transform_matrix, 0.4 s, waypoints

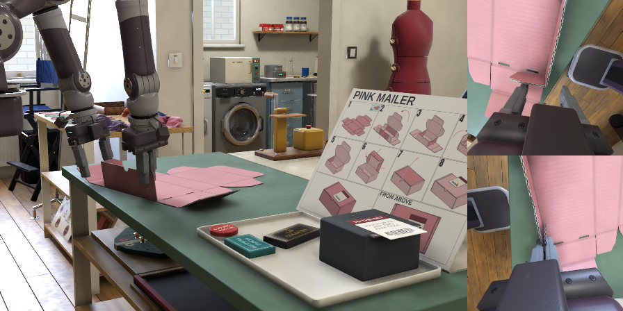R 435 -134 58, 14 15 -98, 99 3 15, 8. L 421 65 49, 16 -14 -98, -99 -9 -15, 64. Base. Camera -349 -1264 357, 67 72 -18, 73 -68 0
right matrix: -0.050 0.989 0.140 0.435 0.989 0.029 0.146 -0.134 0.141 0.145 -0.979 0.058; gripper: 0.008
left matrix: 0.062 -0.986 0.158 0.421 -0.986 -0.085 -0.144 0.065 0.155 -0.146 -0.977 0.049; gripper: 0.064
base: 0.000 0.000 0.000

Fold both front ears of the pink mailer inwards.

right matrix: -0.065 0.989 0.134 0.435 0.986 0.044 0.158 -0.134 0.151 0.142 -0.978 0.053; gripper: 0.004
left matrix: 0.062 -0.985 0.164 0.416 -0.985 -0.087 -0.148 0.025 0.160 -0.152 -0.975 0.048; gripper: 0.048
base: 0.000 0.000 -0.001
